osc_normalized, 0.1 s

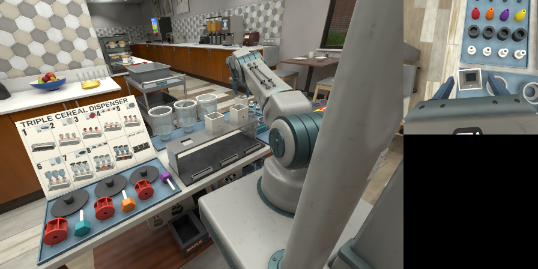R 743 -386 128, 12 -38 -92, -96 -27 -1, 80. Base. Camera -144 337 502, 78 -37 -50, -46 -88 -7

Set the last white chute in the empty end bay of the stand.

[0.013, -0.001, -0.038, 0.000, 0.000, 0.000, -0.45, 0.000, 0.000, 0.000]
